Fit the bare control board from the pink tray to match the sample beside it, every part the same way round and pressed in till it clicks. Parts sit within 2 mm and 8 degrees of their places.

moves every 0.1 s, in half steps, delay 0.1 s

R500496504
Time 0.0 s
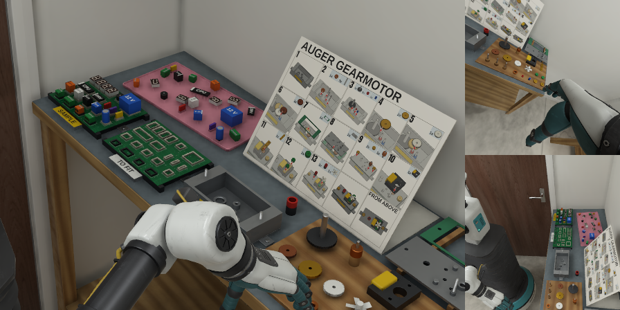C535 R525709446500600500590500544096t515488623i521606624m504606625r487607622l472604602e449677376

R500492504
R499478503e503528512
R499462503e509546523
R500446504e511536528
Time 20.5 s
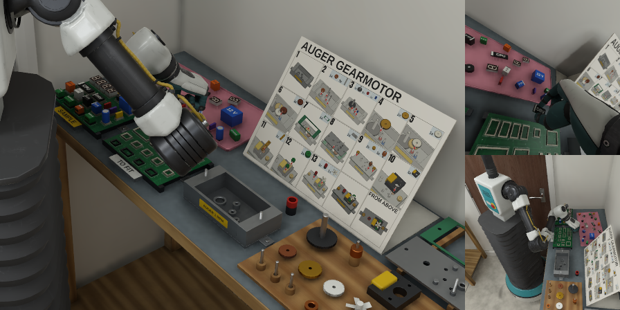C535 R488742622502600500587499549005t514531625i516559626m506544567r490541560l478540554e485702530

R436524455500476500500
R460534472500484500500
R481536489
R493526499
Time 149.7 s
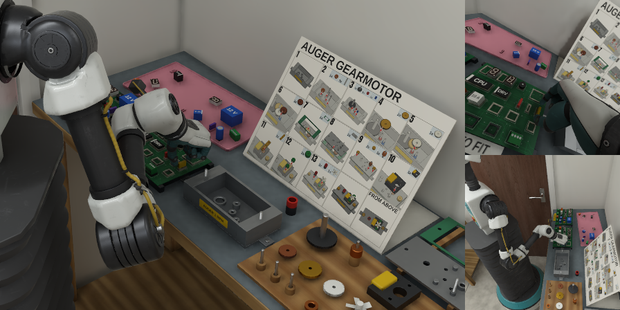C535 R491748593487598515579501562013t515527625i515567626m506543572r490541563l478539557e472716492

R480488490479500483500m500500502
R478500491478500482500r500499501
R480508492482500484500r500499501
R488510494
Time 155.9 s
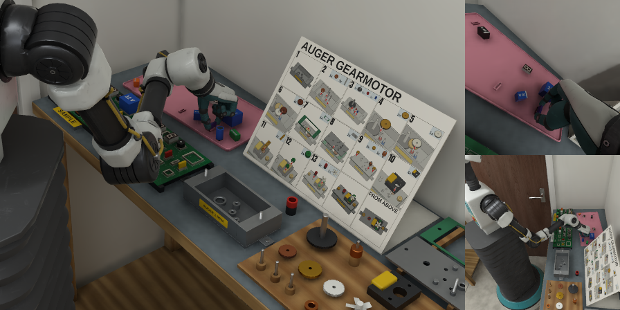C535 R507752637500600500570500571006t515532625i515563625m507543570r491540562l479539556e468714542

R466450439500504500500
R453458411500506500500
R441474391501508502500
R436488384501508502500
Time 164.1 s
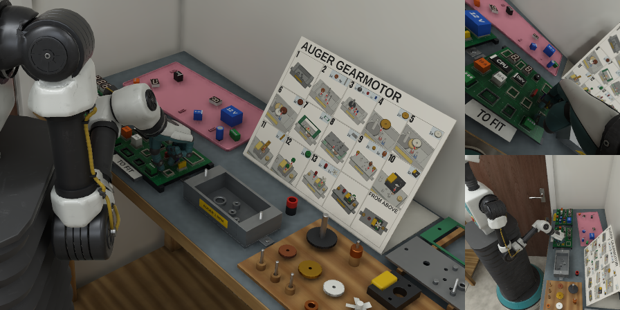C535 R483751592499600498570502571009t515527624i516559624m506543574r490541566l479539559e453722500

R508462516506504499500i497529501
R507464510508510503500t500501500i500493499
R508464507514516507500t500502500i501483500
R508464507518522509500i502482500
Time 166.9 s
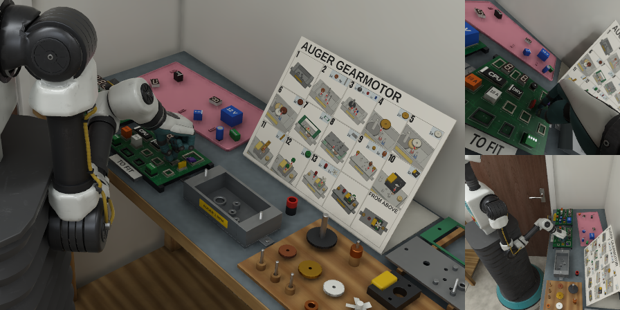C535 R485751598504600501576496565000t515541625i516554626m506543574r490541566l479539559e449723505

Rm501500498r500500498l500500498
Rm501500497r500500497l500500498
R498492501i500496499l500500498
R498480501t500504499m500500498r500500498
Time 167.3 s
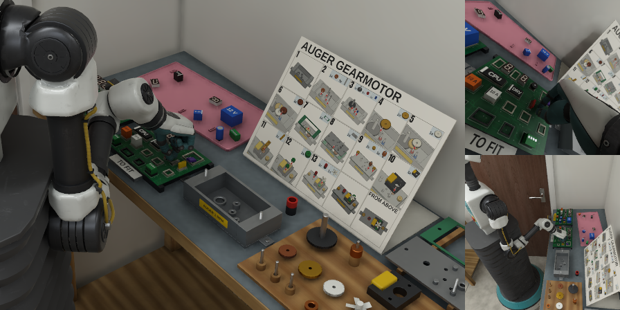C535 R485751598504600501576496565000t515543624i517554625m507543571r490541563l479539557e449723505

R498472501
R498470501
R497476499l501500499
hold
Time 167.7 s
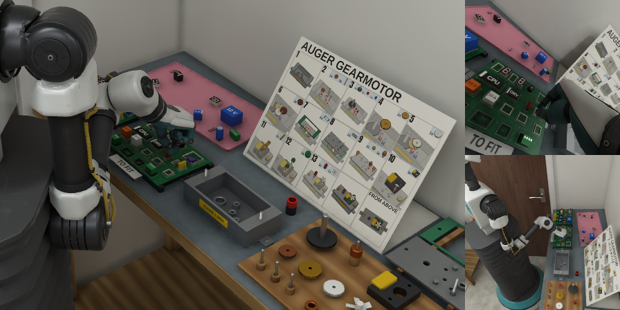C535 R485745598504600501576496565000t515542624i516554626m507543570r490541562l479539556e449723507

hold
Ri501497499
hold
Rt500503499
Rt500497500i499505501
Rt499480503i498521503m500500501
Rt499469503i498537502m500500503r500500502l500500501
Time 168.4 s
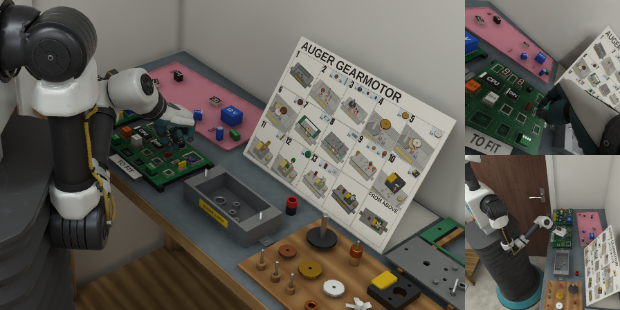C535 R485745598504600501576496565000t515537625i516561627m507543570r490541562l479539556e449723507

Rt501460501i498537499m500500502l500500502
Rt501465497i500531495m500500502r500500502l500500503
Rt501475495m500500502r500500502l500500502
Rr500500502
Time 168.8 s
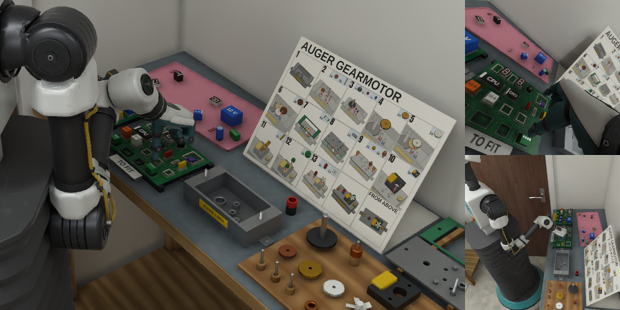C535 R485745598504600501576496565064t515494625i515602625m507543573r490541565l479539559e449723507

Rl500500501
hold
Rt500509501i500494501
Rt500516500i500488501
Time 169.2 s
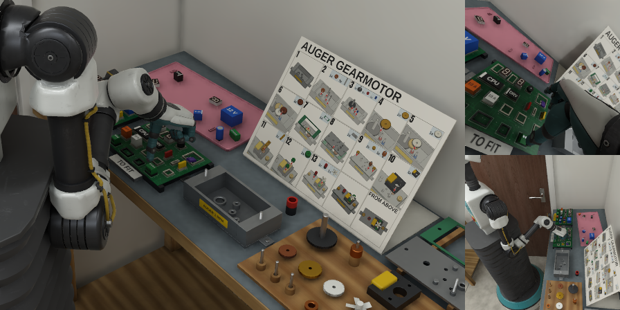C535 R485745598504600501576496565067t515490623i515602625m507543574r490541566l478539559e449723507

Rt500516496i500489500
Rt500513490
Rt500513484i500492489
Rt501512487i501488482
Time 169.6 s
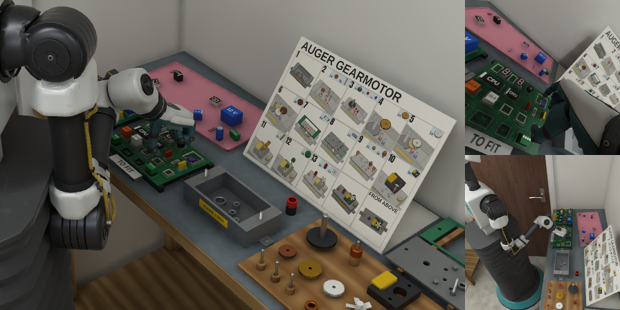C535 R485745598504600501576496565039t516511614i515587623m507543574r490541566l478539560e449723507

Rt501513492i501490484
Rt501509497i501491492
Ri501491498
Rt500501500i501495500
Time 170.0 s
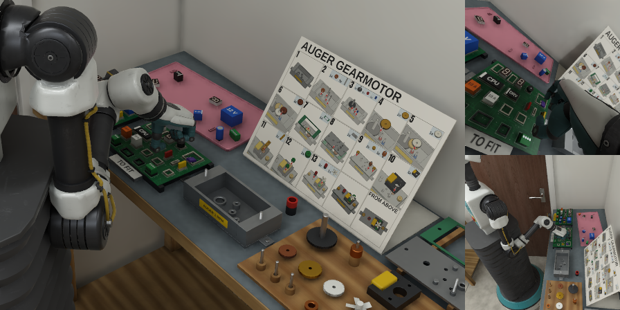C535 R485745598504600501576496565019t517524606i516573608m507543574r490541566l478539560e449723507

Rt500499500i501496500
Rt500499500i500498500
Rt500501500
Ri500498499m500500499r500500499l501500499
Rt500501500i500499500m499500500r500499500l501500500
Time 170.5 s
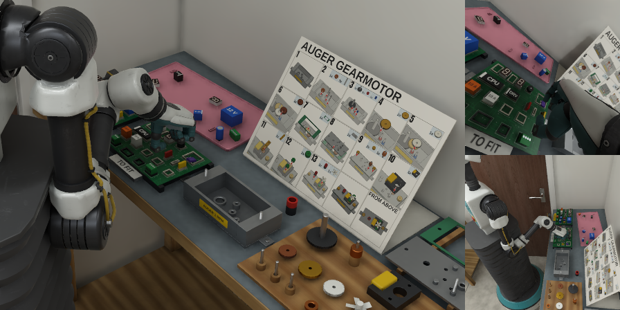C535 R485745598504600501576496565017t517524607i517568607m507543574r490540565l479539559e449723507

Rt500501500
Ri500501500m500500501r500500501
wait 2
R498490501
R498482501
R498476501t500502500i500498500m500500498r500500498l500500499
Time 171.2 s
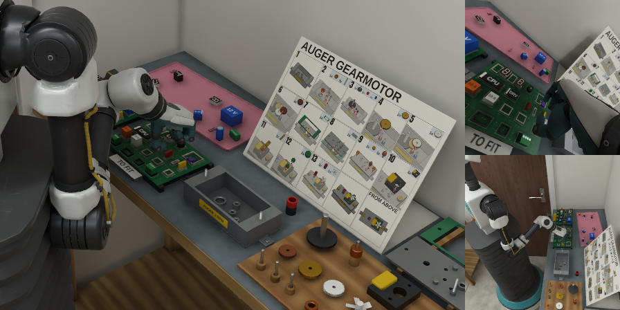C535 R485744598504600501576496565016t517525606i517569607m506543574r490540566l479539560e450723507

R498478501t501500500i500500501m500501500r500500499l500499500
Rt500502500i500499500m500500499r500500499l500500499
Rt501500500m500500501r500500501l500500501
hold
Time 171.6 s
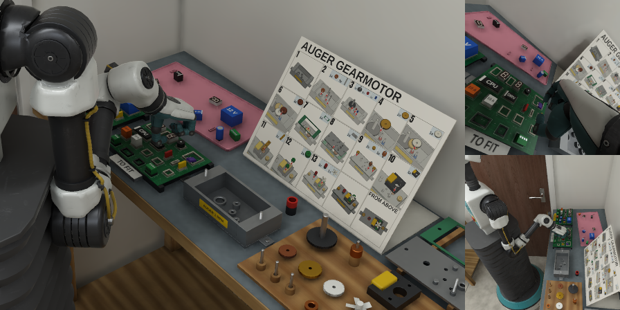C535 R485741598504600501576496565014t517526607i517568607m506543574r490540566l479539559e450723509

R498496501t500499500
hold
B498502500
B491509501
B482519501
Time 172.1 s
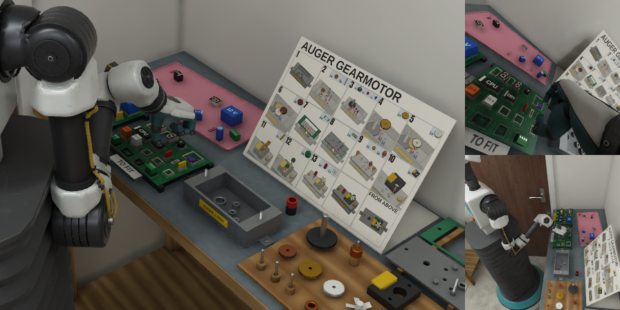C535 R485741598504600501576497565015t517526607i517568607m506543574r490540566l479539560e448723508

B474527502
B470532502
B469533503
B472531502
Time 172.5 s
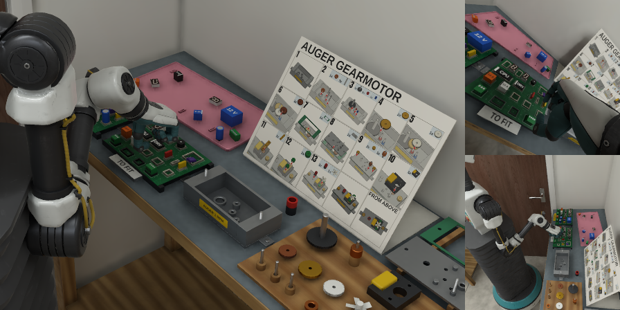C535 R472741588504600501576496565015t517526607i517568607m506543574r490540566l479539560e435723497

B478523502
B487514501
R506504508
hold
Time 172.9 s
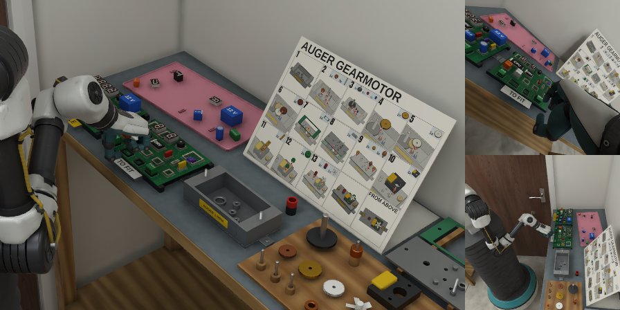C535 R462741580504600502575496566015t517526607i517568607m506543574r490540566l479539560e429723491

hold
hold
hold
hold
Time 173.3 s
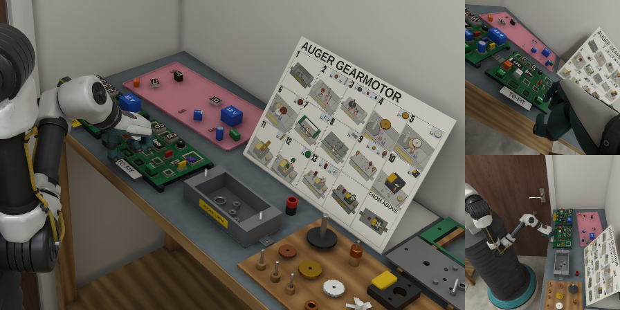C535 R464741582504600501575497566015t517526607i517568607m506543574r490540566l479539560e429723491

hold
hold
hold
hold
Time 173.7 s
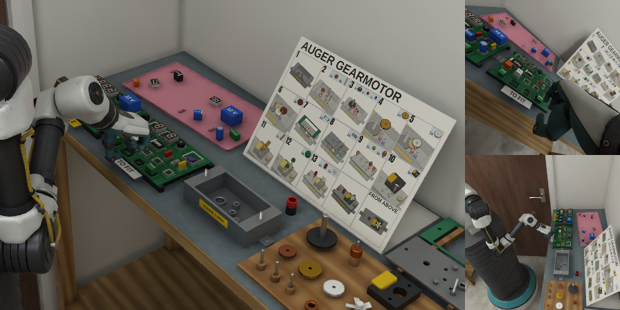C535 R463741581504600501575496566015t517526607i517568607m506543574r490540566l479539560e429723491

R510492506
R523486516496502500500
R549488532493504499500
R570494544489506501500
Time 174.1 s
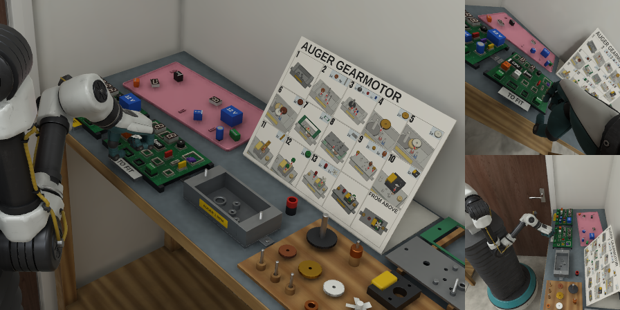C535 R466740583503600500576498565015t517526607i517568607m506543574r490540566l479539560e436723496

R590498555487508500500
R596500556487508500500
R591508556487508500500
R581520550489506501500
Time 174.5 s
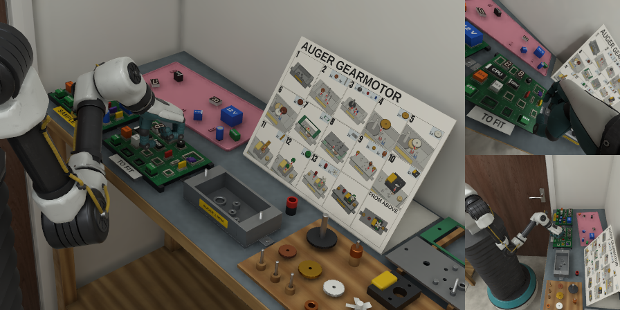C535 R485740594503599490579504561015t517526607i517568607m506543574r490540566l479539560e453717510

R559536536491504500500
R536544520
R515538508
R504526503
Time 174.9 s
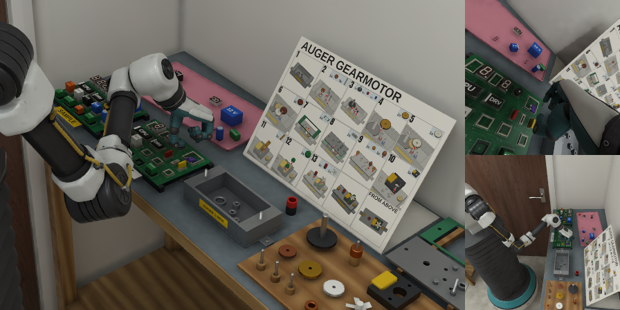C535 R496748600502599484581508559015t517526607i517568607m506543574r490540566l479539560e456714516

hold
hold
hold
R497498499
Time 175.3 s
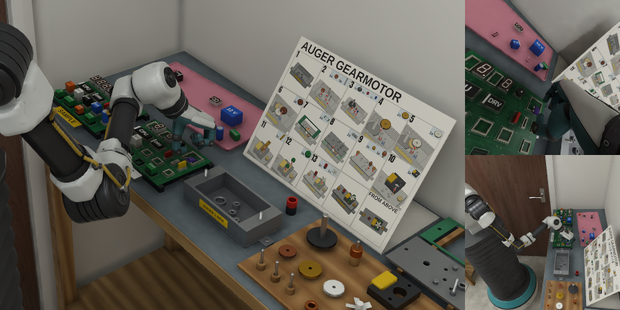C535 R496751600502599485581507559015t517526607i517568607m506543574r490540566l479539560e455714516

hold
R496504497501500497500
R494514496504500494500
R491522495505500491500
R494524496
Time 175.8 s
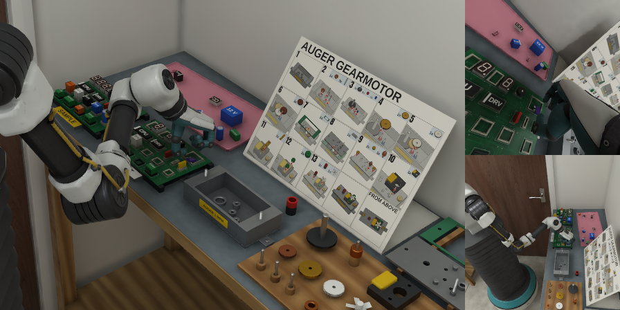C535 R496753600505599486581504559015t517526607i517568607m506543574r490540566l479539560e453716514

R497518499
R497512499
R497504499
Ri500500501
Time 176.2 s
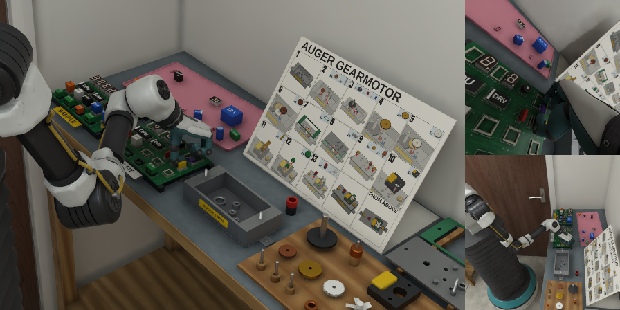C535 R496756600507599488581502559015t517526607i517568607m506543574r490540566l479539560e452716514

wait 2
Rt500505500i500496501
hold
Ri500495500
Rt500502500i500495500
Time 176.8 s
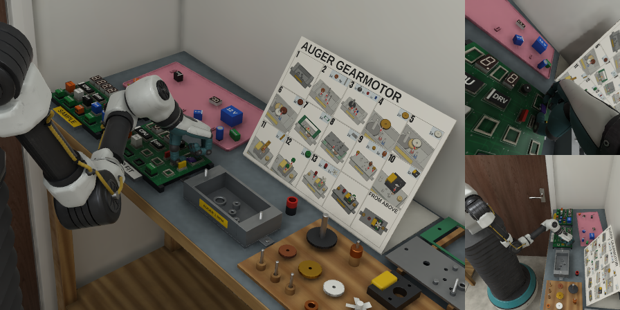C535 R496757600507599488581502559009t517530607i518565608m506543574r490540566l479539560e452716514

Ri500495500
Rt500497500i501495500
Rt500499499i500499499l500500499
Rt501503498i501498498m500500497r500500497l500500497
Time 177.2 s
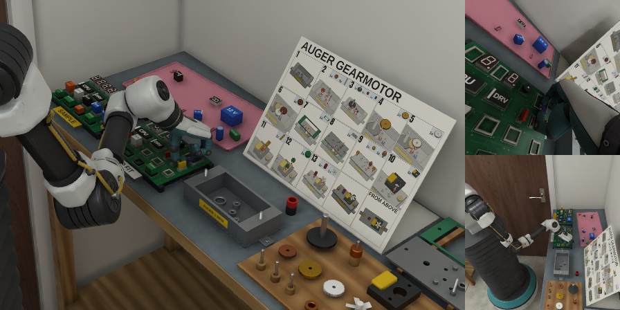C535 R496757600507599488581502559008t517529607i518560608m506543574r490540566l479539560e452716514

Rl501500497
R500498500t500504499i500497499m500500497r500500497
Ri500496499m500500497r500500497l501501498
Rm500500497r500500497l500500498
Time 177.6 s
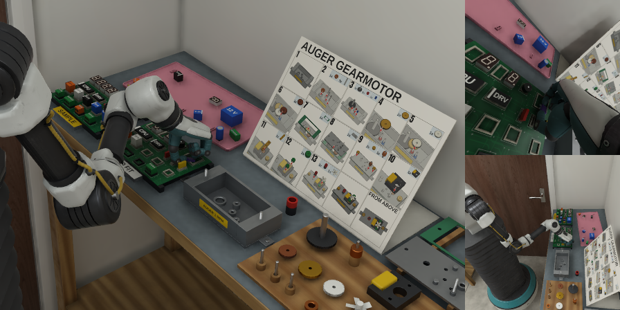C535 R496757600507599487581502559006t518531606i518561607m506544571r490540563l479539557e452716514

Rm500500497r500500497l500500498
Rm500500497r500500497l500500498
hold
Rm500500497r500501498l500501498
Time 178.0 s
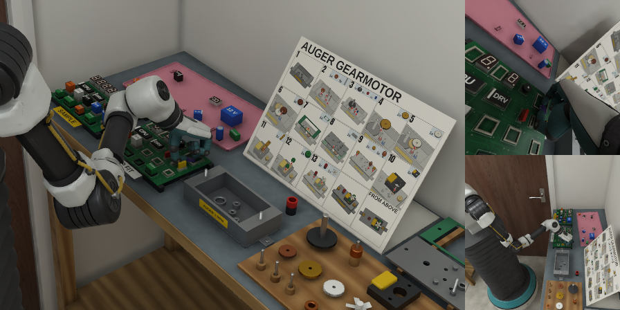C535 R496757600507599488581502559006t518532606i518561608m506544566r490540559l479540553e452716514

hold
hold
R499496498m500501499r499502499l500501499
R499494498
R497490499
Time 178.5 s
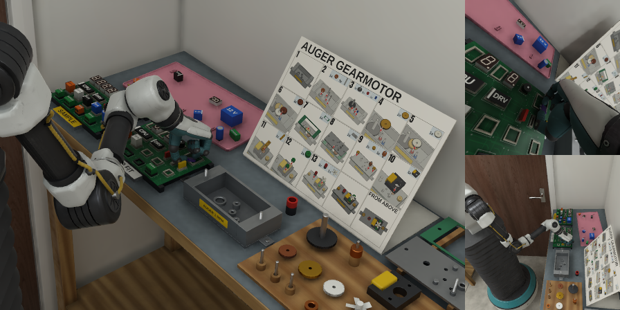C535 R496757600507599487581502559006t518532606i518561608m506544564r490542557l478541552e452716514

R498486501
R498482501
R497482499
R497486499
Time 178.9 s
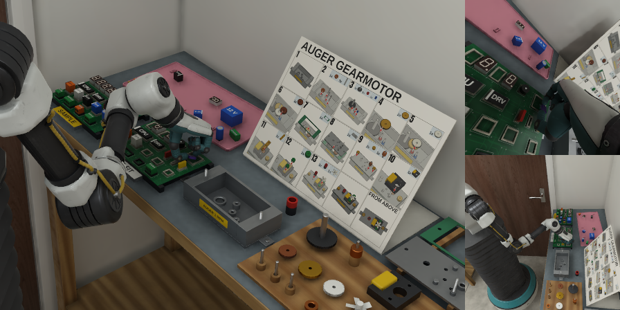C535 R496754600507599487581502559006t518532606i518561608m506545564r490542557l478541552e453716514

Ri501495497
hold
hold
hold
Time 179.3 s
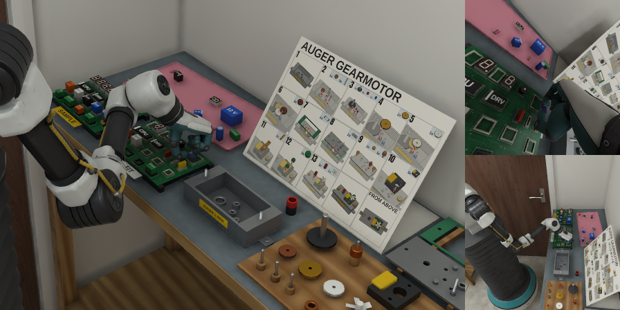C535 R496753600507599487581502559006t518532606i518561608m506545564r490542557l478541552e453716514

hold
R497496499
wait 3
R486488502504498498500t499500500
R473478508507498497500
R449466518514496491500
R429458527518496487500
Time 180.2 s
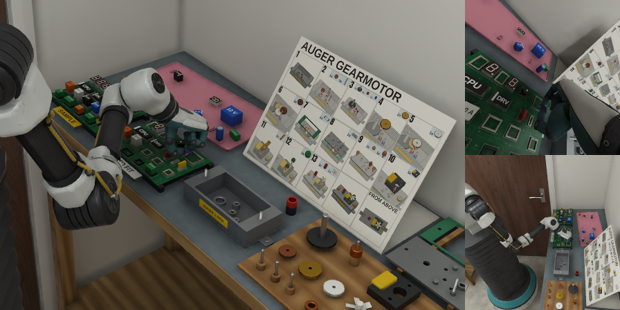C535 R491750602510599492580497560006t518531606i518561608m506545564r490542557l478541552e449717513

R412464533522496485500
R407474538524494484500
R409488537524494484500
R420498532522494485500
